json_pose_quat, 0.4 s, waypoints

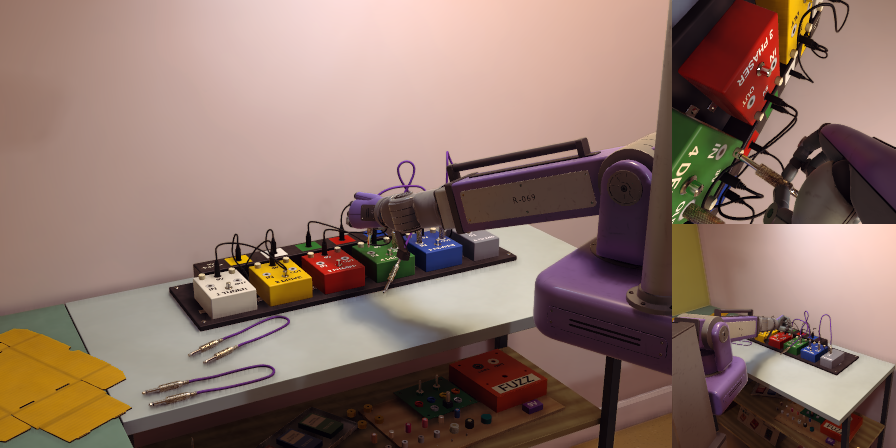R 700 -118 136, 42 -84 -34, 89 45 -3, 0, tips 20 37 103, 19 59 105, 7 32 69, -8 29 63, -17 31 56. Base. Camera -451 1340 797, 61 -71 -34, -76 -65 -2
{"arm": {"position": [0.700, -0.118, 0.136], "rotation": [0.484, 0.421, 0.702, -0.308], "gripper": 0.000, "thumb": [0.020, 0.037, 0.103], "index": [0.019, 0.059, 0.105], "middle": [0.007, 0.032, 0.069], "ring": [-0.008, 0.029, 0.063], "little": [-0.017, 0.031, 0.056]}, "base": [0.000, 0.000, 0.000]}

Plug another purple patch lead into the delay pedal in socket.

{"arm": {"position": [0.702, -0.121, 0.125], "rotation": [0.466, 0.386, 0.723, -0.335], "thumb": [0.020, 0.047, 0.096], "index": [0.020, 0.053, 0.102], "little": [-0.017, 0.031, 0.057]}}
